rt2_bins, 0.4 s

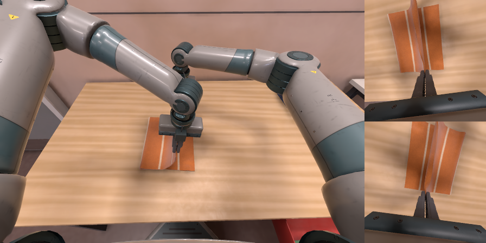R 657 29 921, 0 13 -99, -2 99 13, 4. L 411 23 937, 0 12 -99, 1 -99 -12, 3. Base. Head 0 50. Camera 133 1 1433, 64 0 -77, 0 -100 0

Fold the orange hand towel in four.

0 129 112 109 158 128 128 255 128 109 106 158 129 128 243 128 128 128 128 128
